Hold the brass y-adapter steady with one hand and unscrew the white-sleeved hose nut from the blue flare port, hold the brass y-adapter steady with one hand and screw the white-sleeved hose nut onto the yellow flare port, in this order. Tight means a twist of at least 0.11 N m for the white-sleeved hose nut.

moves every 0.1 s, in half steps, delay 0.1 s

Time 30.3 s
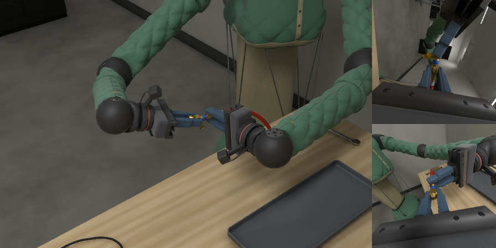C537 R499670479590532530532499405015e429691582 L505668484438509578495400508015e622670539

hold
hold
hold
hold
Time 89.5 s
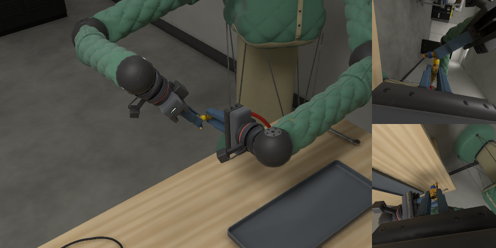C537 R498670479562576521469500595015e415654582 L505669484438514577496401515015e624663537

L503502504441500480500
L504502502432500476500
L504500500430500475500
R502496501 L503500499428500474500
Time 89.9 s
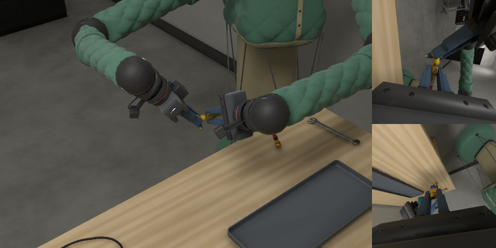C537 R498670479562575521468500595016e415654582 L505670484442547566485414548015e631650534

L504500497428500474500e521410494
L504500497430500475500
L504498495428500474500
L504496495428500474500
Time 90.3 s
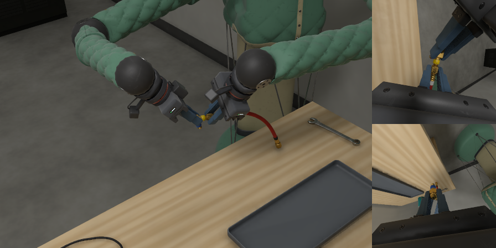C537 R498669479563575521468500595016e415654582 L505671483454583532472452583015e639631533

L506494496430500475500
L506494496430502475500
L506494496428502474500
L504492495428500474500
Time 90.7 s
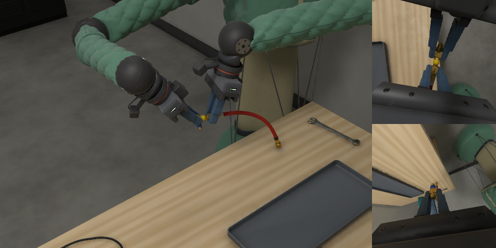C537 R498669479562575521468500595015e415654582 L506672482469594485468505595015e642609535

L504490497428500474500
L504490497430500475500
L504490497430500475500
L505490498430500475500
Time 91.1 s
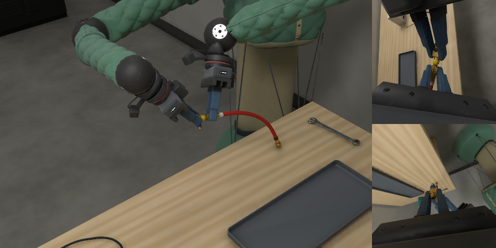C537 R498669479562576521469500595016e415654582 L506671480484578440473555579015e634590541

L505488498431500473500e406472523
L505488498429500472500e397484524
L503488499433500474500
L502490501443500479500e425530504
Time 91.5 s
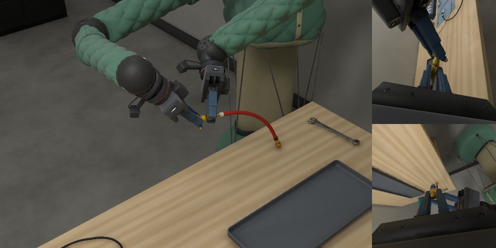C537 R498670479562576520469500595016e416654581 L507670479495534406488593535015e617581547

L501490503459500484500e458546491
L504492502477500493500e480544486
L503494504e489530490
hold
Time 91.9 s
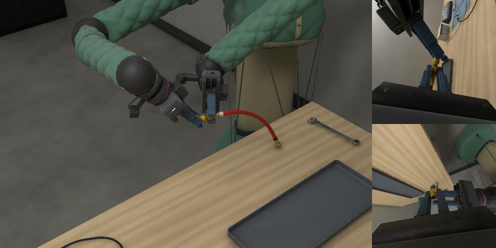C537 R498670479562576520469500595016e416654582 L507669479497510401497599510015e608584547

hold
hold
L501496503500500500500
hold
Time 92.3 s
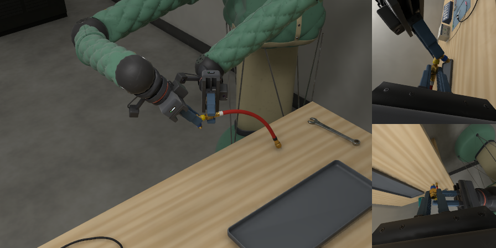C537 R498669479562576520469500595016e415654582 L506669479497510401497599510015e608585547

L503496504500500500512
hold
hold
hold
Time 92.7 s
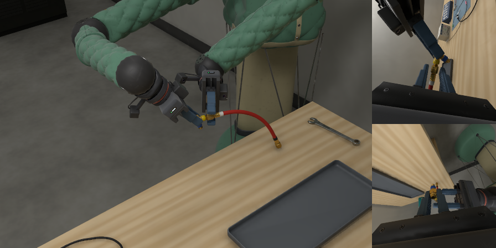C537 R498670479562576520469500595015e416654582 L507669479497510401497599510027e608585547

L502498501502500501500
L502500501517500506500
L504500502534500512500
L505502503558500522500
L502504505575500528500
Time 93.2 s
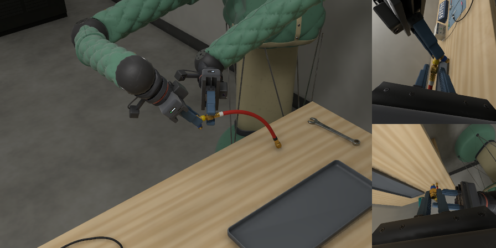C537 R498670479562576520469500595015e416654582 L506669479497522402493597522027e613585546

L502504505584500532500e587546471
L499502506586500533500
L498502508586502533500
L497502510588502534500
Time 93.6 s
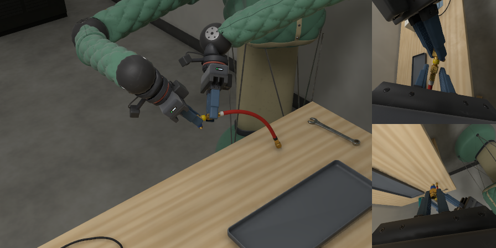C537 R498670479562576520469500595015e415654582 L507671480489569429476568570027e631590541

L499502511586502533500
L499500511587502531500
L498500513587502531500
L497498512586500533500
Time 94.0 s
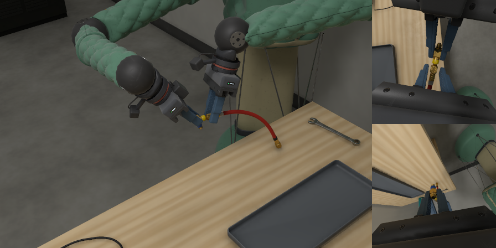C537 R498670479562576520469500595015e415654582 L506671481470594482469508595027e642610535

L499496511586500533500
L499496511586502533500
L498494513584502532500
L498494513587500531500
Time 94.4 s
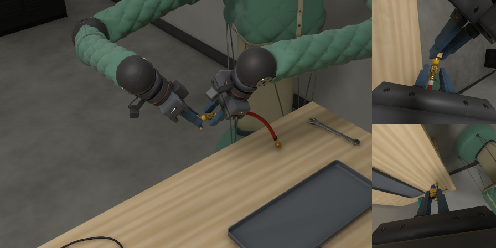C537 R498670479562576520469500595015e415654582 L506670483451579537474446580027e639634533

L499492511589500532500
L500494509584502532500
L500494509570502525500
L501494507551502518500
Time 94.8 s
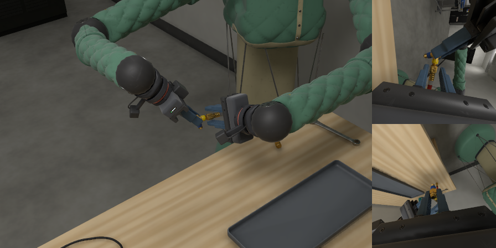C537 R498670479562576520469500595015e415654582 L505669484440539570487409540027e628656535

L501494507528502511500
L502496505509500504473
L502496505502500501500
hold
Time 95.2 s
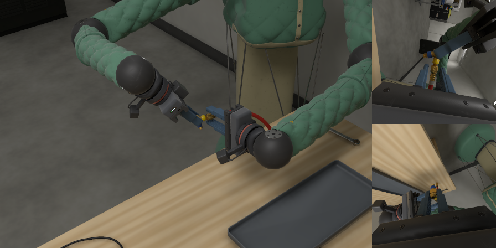C537 R498670479562576520469500595015e415654582 L505669484438510578498401511027e624665538

L500498504
L500496504498500499500
L500498504489500495500
L502498505476500490500
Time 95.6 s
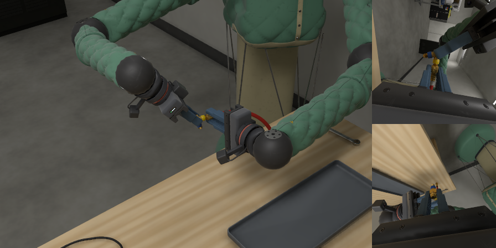C537 R498670479562576520469500595015e415654582 L505669484438509578498401510015e623665538

L502500505456500485500
L503502504441500480500
L502502501432500476500
L503500499430500475500
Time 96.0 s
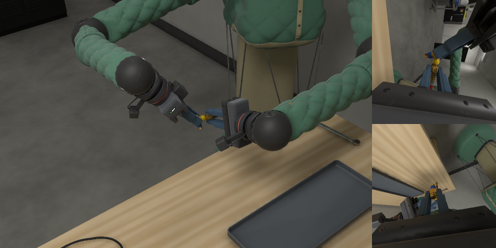C537 R498670479562575521468500595016e415654582 L505670484440537571488408538015e629655535

L503500499428500474500
L504500497430500475500
L504500497428500474500e514408498
L504498495428500474500
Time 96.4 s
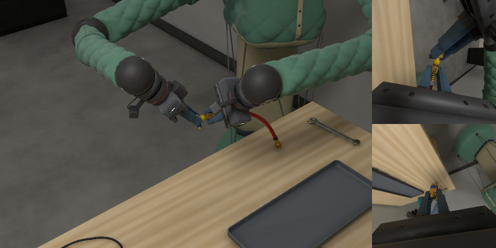C537 R498669479562575521468500595016e415654582 L505671483450576542475441577015e637638533

L505496498430500475500
L505494498432500476500
L504494495432500476500
L504494495430502475500
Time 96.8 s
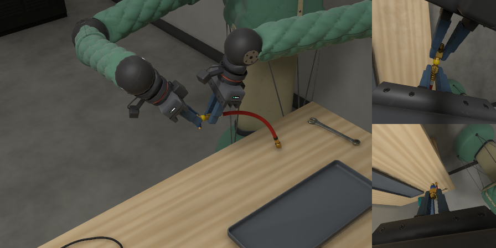C537 R498669479562575521468500595015e415654582 L506671482465594497468492594015e642616534

L504492495428502474500
L504492497430500475500
L504490497430500475500
L504490497430500475500
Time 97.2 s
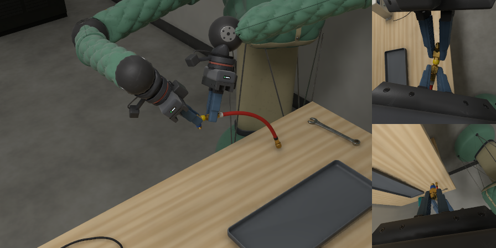C537 R498669479562576521469500595016e415654582 L506671481481584450471544585015e637595539

L504490497431500473500
L505490498431500473500
L504488500428500474500
L503488499432500476500
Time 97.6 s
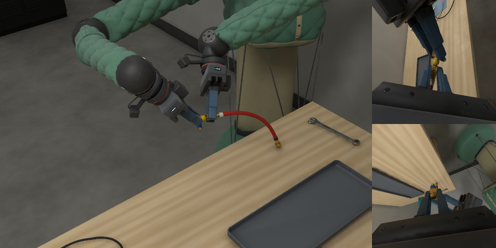C537 R498669479562576521469500595016e416654581 L506670479493551415483584552015e623584544

L502490501443498479500
L502492501459498484500e428514512
L504494502478500491500
hold
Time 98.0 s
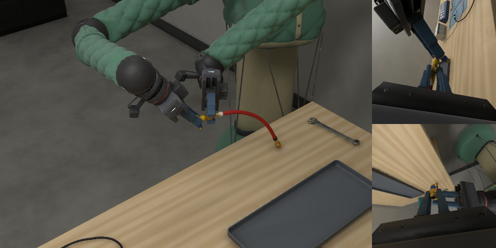C537 R498670479562576520469500595016e416654582 L506669479497513401496599514015e607582549

hold
hold
L501496503500498500512
hold
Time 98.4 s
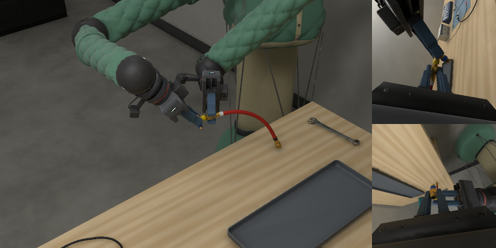C537 R498670479562576520469500595016e415654582 L507669479497510401497599510015e606582549

hold
hold
L504496502502500501500
L503498504516500508500
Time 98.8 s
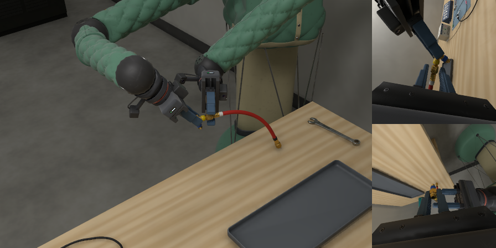C537 R498670479562576520469500595015e415654582 L506669479498510401497599510027e605582549

L503500504535500515500
L504502502558500522500
L503504504575502528500e587528471
L500504504584502532500
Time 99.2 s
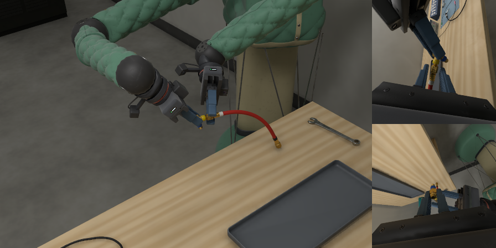C537 R498670479562576520469500595015e416654582 L507670479496539408487591539027e615583546

L498502508587502531500
L497504510585502530500
L497502510588502534500
R501496503 L497502510588500534500
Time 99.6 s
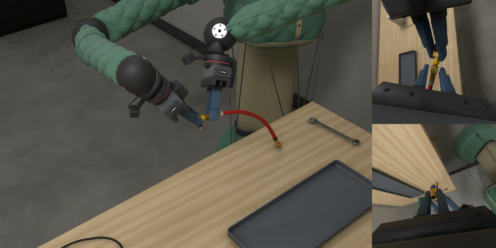C537 R498670479562576520469500595015e415654582 L506671481483583446472548583027e634591541

L499500511588502534500
L498498513587502531500
L498498513585502530500
L496496513586500533500
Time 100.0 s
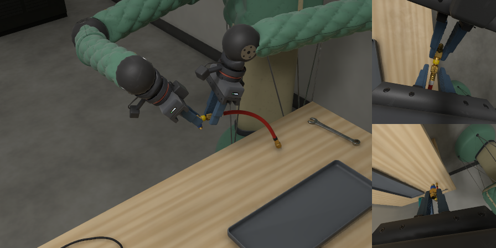C537 R498670479562576520469500595015e415654582 L506671482463593503469485594027e642613535

L498496513588500534500
L499496511588502534500
L499494511589502532500
L499492511587502531500
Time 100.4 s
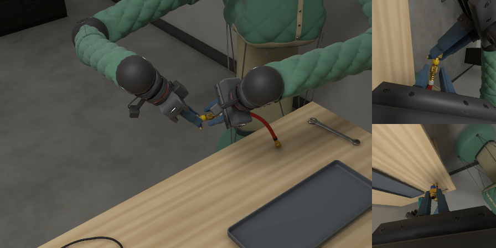C537 R498670479562576520469500595015e415654582 L505670483446565553479428566027e636638533

L499492511585502530500
L499494511569502527500
L500496509552500521500
L501494507528500511500
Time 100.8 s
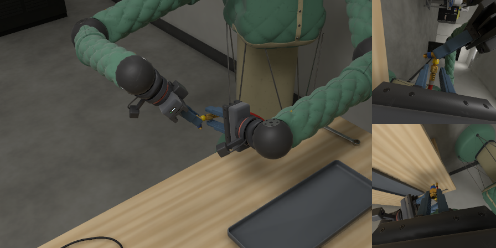C537 R498670479562576520469500595015e415654582 L505669484438518577495402519027e626659536

R504494502 L502496505512502503473
hold
hold
hold
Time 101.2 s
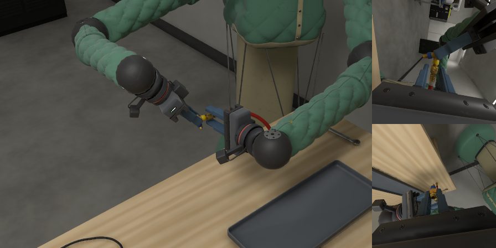C537 R498669479562576520469500595015e415654582 L505669484438509578498401510027e623663537

hold
hold
R503496504 L502496505498500499500
L502496505488500497500
L502498505475500492500
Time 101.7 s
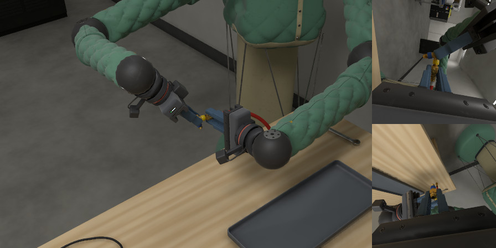C537 R498670479562576520469500595015e415654582 L505669484438510578497401511015e623663537

L503500504456500485500
L504500502442500478500
L504502500432498476500
L503502499430500475500
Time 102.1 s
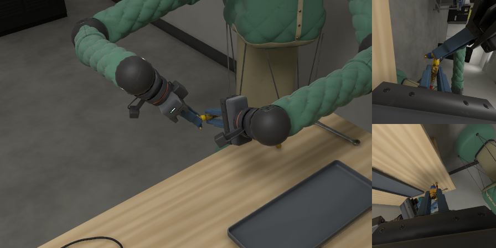C537 R498669479563575521469500595016e415654582 L505670484441542569486411543015e628654535

L504502497430500475500
L504500497430500475500e518412495
L504498497430500475500
L506496496428500474500
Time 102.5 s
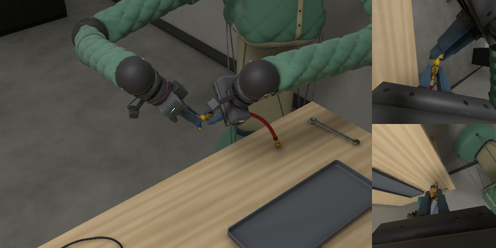C537 R498669479563575521468500595016e415654582 L505671483452580537474447581015e637636533

L504496497430500475500
L504496495428500474500
L504494495430500475500
L506494496430500475500
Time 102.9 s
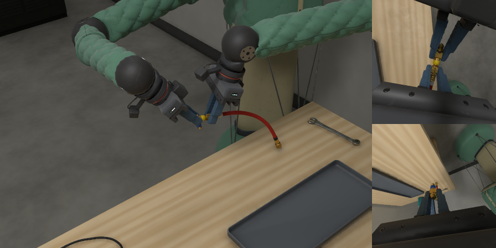C537 R498669479562575521469500595016e415654582 L505672482467594490468499595015e641614534

L506492496430502475500
L504492497430502475500
L504490497430500475500
L504490497430500475500e420442528
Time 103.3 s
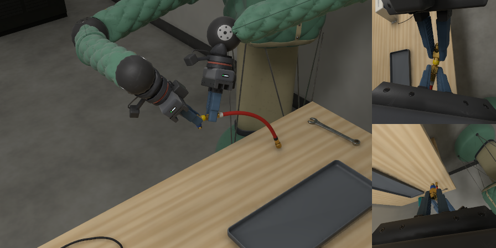C537 R498669479562576521469500595016e415654582 L506671480482581444472550582015e636593539

L504490497431500473500
L505490498431500473500
L504488500431500473500
L504488500433500474500
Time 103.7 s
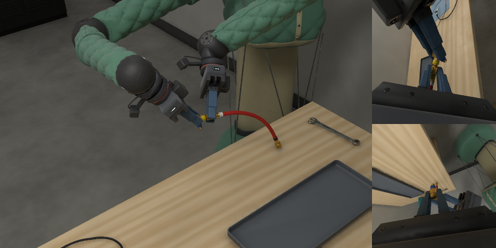C537 R498669479562576520469500595016e415654582 L506670479492551414483584551015e621581546

L502490501443498479500e421528506
L502490501459498484500e455546492
L504494502479500492500e482542487
R504496502 L504496502492500498500
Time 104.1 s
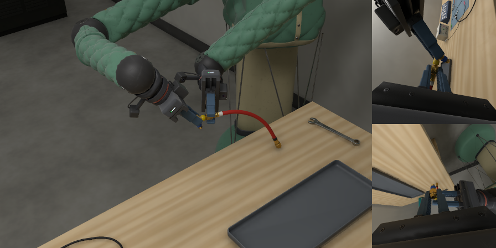C537 R498670479562576520469500595016e416654582 L506669479497511401497599511015e607582549

L503496504
hold
L500496504500500500512
hold
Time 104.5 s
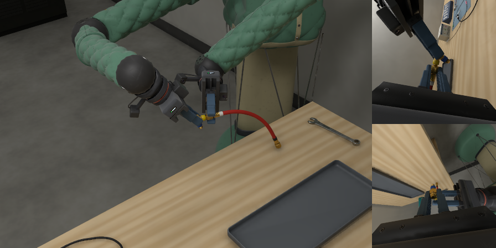C537 R498670479562576520469500595016e415654582 L506669479498510401497599510015e607584548

hold
hold
L504496502503500504500
L503498504516500508500
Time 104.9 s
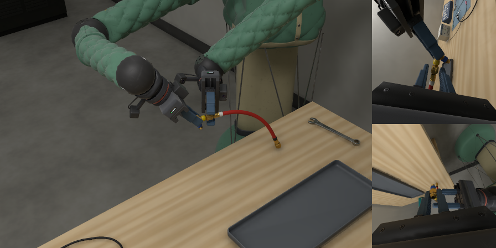C537 R498670479562576520469500595016e415654582 L506669479498510401497599510027e607584548

L503500504536500513500
L503502504558500522500
L503504504575500528500
L502504505583502531500
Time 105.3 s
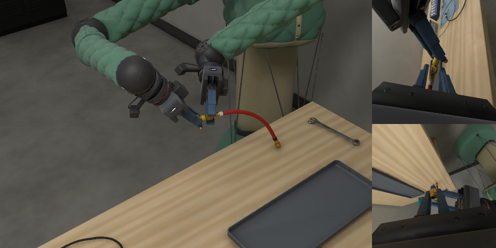C537 R498670479562576520469500595015e416654582 L506670479495539408487591539027e616584545

L499502506586502533500e579558470
L498502508587502531500
L496500509585502530500
L497502510586500533500
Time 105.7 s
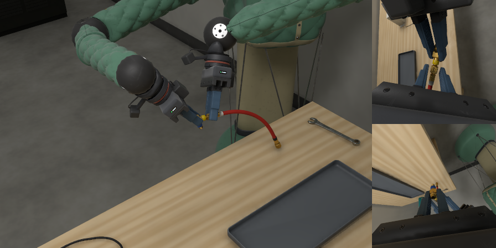C537 R499670479562576520469500595015e415654582 L506671480484579441473555580027e634593540

L499498511586500533500
R501494503 L499498511586502533500
L498498513586502533500
L498498513589502532500
